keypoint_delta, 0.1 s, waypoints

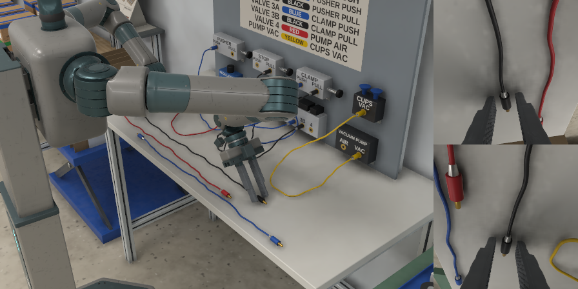R 97 961 1301, 34 82 -46, 80 0 60, 30. L -339 961 1888, -34 82 46, -80 -1 -59, 30. Base. Camera 979, -2 51 86, 100 3 0

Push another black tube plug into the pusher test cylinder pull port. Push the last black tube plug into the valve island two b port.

R499500500526500518478500483 L500499501525501516476500481 B500499500
